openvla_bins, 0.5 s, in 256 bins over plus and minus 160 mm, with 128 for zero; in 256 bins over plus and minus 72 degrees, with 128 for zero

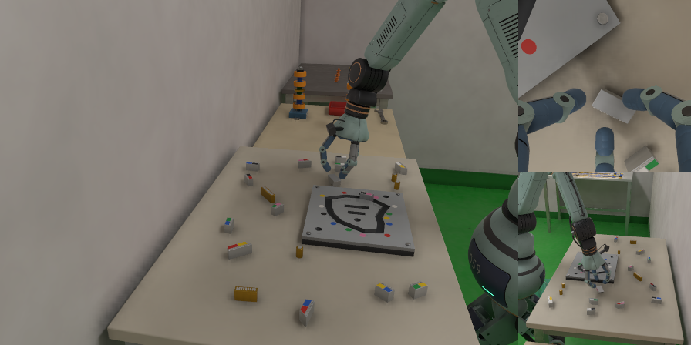R 209 -8 1114, -22 91 34, -24 -39 89, 38, tips 0 -27 147, 23 13 146, -23 13 146. Base. Camera 484, 0 -92 -40

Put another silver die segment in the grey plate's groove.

127 143 134 128 128 128 67 128 130 128 127 128 128 129 127 128 128 128 128
